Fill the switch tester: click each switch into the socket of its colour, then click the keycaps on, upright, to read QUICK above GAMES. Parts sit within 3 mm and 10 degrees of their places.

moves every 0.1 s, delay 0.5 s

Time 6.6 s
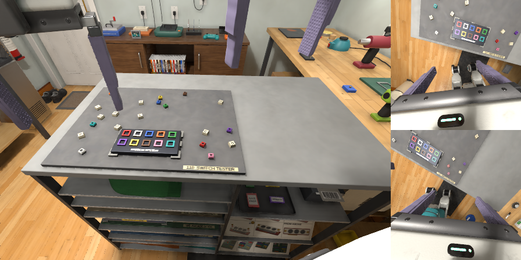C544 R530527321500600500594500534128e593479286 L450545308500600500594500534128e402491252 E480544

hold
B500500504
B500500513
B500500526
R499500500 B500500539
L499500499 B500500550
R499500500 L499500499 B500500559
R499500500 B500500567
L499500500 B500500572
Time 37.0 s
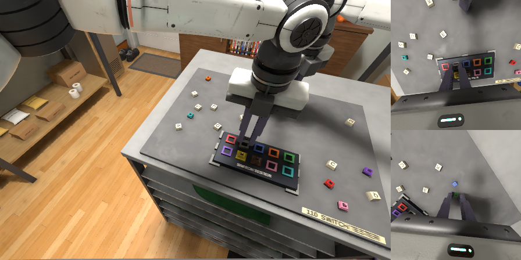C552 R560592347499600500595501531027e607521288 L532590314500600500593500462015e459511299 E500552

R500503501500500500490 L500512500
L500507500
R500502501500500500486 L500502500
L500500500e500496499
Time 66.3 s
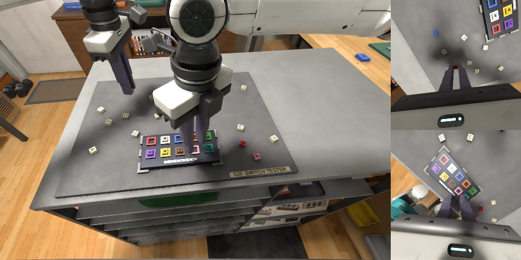C552 R502583306499600499567501575027e575515301 L454583351500600501491500400015e405517294 E500552

R532512500500477499500 L545501466500494499500
R521516500500485499500 L539501470500495499500
R510516500500493499500 L529502478499496499500
R503513500 L518504486e514496502
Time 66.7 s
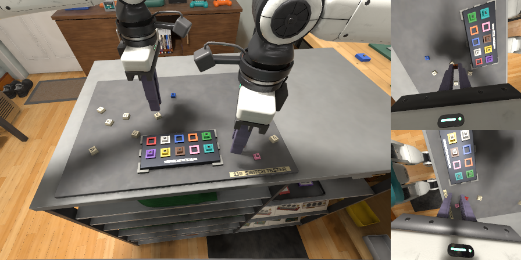C552 R526583306499600500516500599027e598518293 L476583335499600500501500400015e411514296 E500552

R499508500500500500500 L508512493499499500500e507501502
L502518498
L501513500
hold
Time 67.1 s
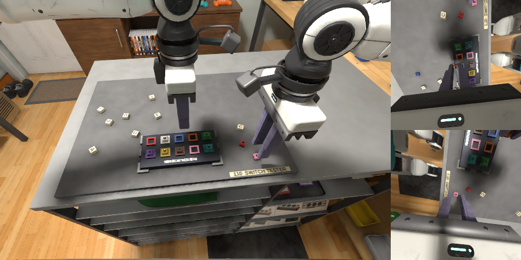C552 R538589306500600500486500599027e610523286 L495583321500600501509501400015e421512299 E500552

L500500500
hold
L499501500500500500493
R501504500 L500504501500500500493
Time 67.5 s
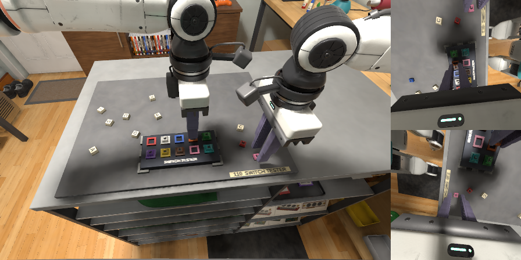C552 R538592306500600500485500599027e611525285 L498589318500600500511500401015e426514301 E500552

R501507501 L500507501500500500493
R501508501 L500508500
R500507500 L500509500
R500506499 L500510500
R500504500 L499512500
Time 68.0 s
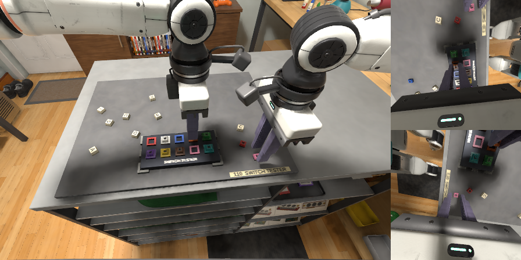C552 R538592306500600500485500599027e611525285 L498589318500600500511500401015e426514301 E500552

R500503501 L499514500500500500500
R500503502500500500490
L499508500
R500501501500500500486 L499503500
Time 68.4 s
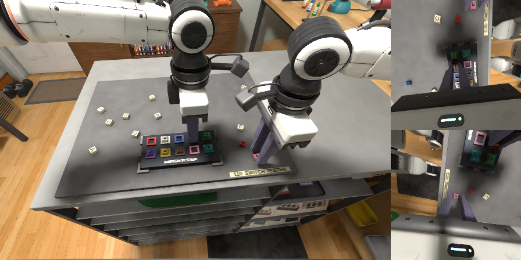C552 R539595306500600500485500599027e611526286 L498592319500600500511500401014e426516301 E500552

L499500500
R500500500 L499498500
hold
hold
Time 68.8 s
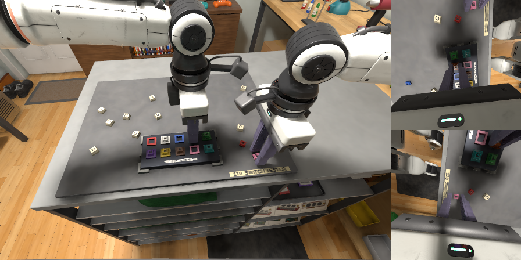C552 R539597307500600500486500599027e611527286 L498593319500600500511500401014e426516302 E500552

L499498500500500500511
hold
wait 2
L501492501
L501479501
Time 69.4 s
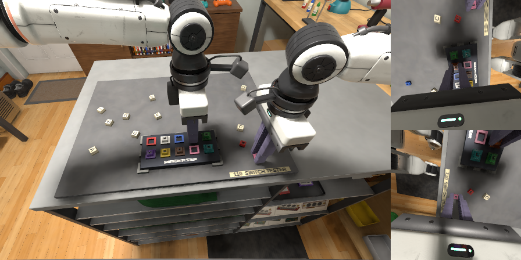C552 R539597306500600500486500599015e611527285 L498593318500600500511500401014e425516301 E500552

R500494500 L498475506e500486496
R500484500 L493482518500501501500
R494478501 L488491533500503500500
R484477501 L483497546500504500500
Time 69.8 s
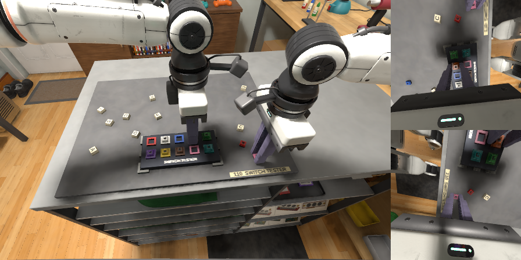C552 R539597306500600500486500599015e611527286 L498592318500600500511500401025e425516301 E500552

R471479502500501500500 L480500555500504500500
R460483503e464486523 L479500558500504500500e512507504
R453489504500501500500e456487524 L480502556501504500500e517507505
R450495504500501500500e453492522 L481505552501504500500e521510505
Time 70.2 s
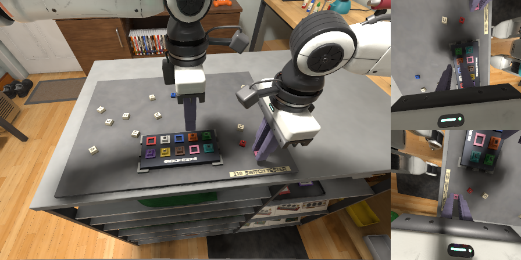C552 R539592306500600500486500599015e611526285 L496583324500600500510500400025e425511300 E500552

R451500503500501500500e454497519 L485511542
R455501503500501501500e458498514 L490515529502502501500
R464501503500501501500 L494516516
R476502502 L498515507
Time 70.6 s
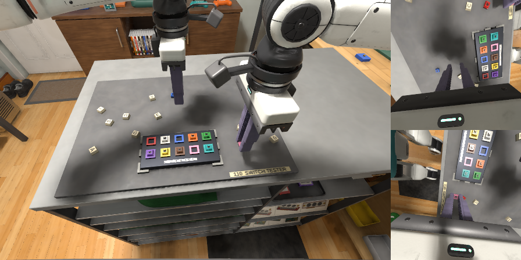C552 R525584307500600500486500599015e601521292 L487583347500600499504499400025e427516301 E500552

R487507501 L501511502501500500500
R495516501 L501505500
R499516500
R500509500
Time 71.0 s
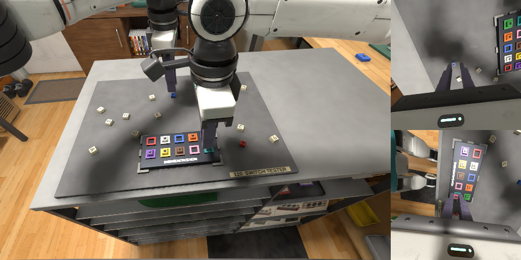C552 R504583308501600499488501599015e581518300 L482588363500600499500499400025e436520303 E500552

hold
hold
hold
R501502500500501500493 L500504501
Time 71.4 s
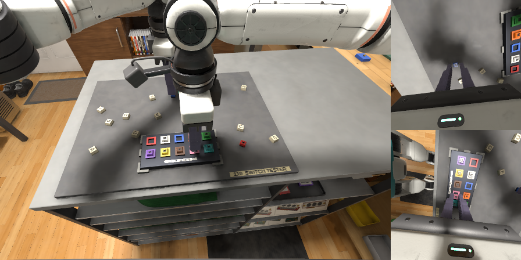C552 R499588309501600499489501599015e574519302 L481591364500600500500500400025e437523304 E500552

R501505500500501500493 L500508501
R501507500500500500493 L500510500
R500508500 L500508500
R500511500 L500506500
R500512500 L500504500
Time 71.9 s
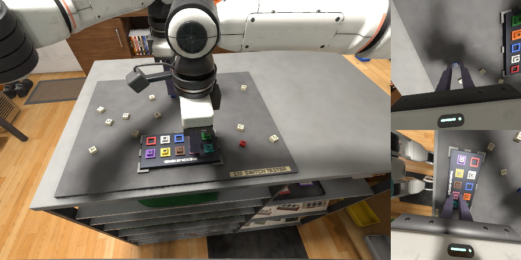C552 R499589309500600500489500599015e574521302 L481591364500600500500500400025e437523304 E500552

R500512500 L500504500
L500504501500500500491
R501506500
R501501499 L500501501500500500487
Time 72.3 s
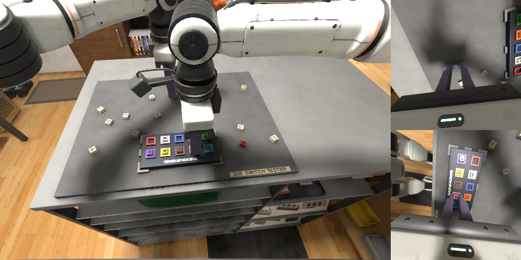C552 R500591309500600500489500599015e575522303 L481595364500600500500500400025e437525304 E500552

R501498500
R501497500
hold
hold
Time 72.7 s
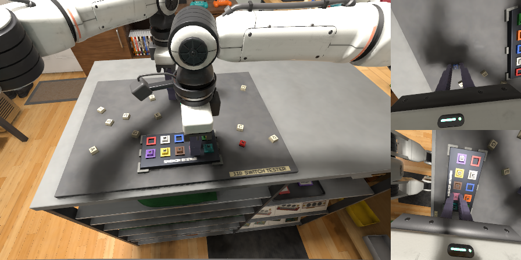C552 R499593309500600500489500599015e574523303 L481596364500600500500500400025e437526304 E500552

hold
hold
hold
R501497500500500500511
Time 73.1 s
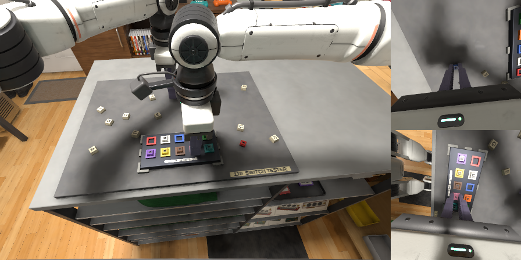C552 R500592309500600500489500599015e575523303 L482596364500600500500500400015e437525304 E500552

hold
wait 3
R499500500
R499493500
R500481500e499486498
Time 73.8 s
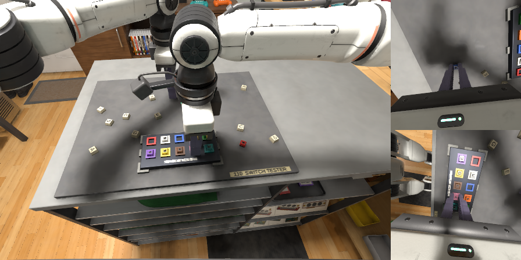C552 R500592309500600500489500599025e575523303 L482596364500600500500500400015e437525304 E500552

R507477501500494500500 L500494500
R518482503500483500500 L500484500
R532491507500470500500 L502477493500499500500
R545497510500458500500 L504475481
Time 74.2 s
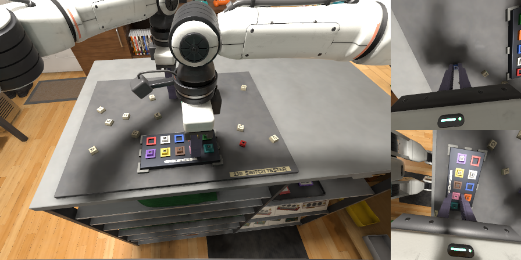C552 R500591309500600500489500599026e575522302 L482596364500600500500500400015e437526304 E500552

R551501511500453500500 L505478466500498500500e474479494
R550505510500454500500 L507483453499496500500
R540509508500462499500 L508489444499496500500
R527514506500474499500 L509495440499496500500e474488491
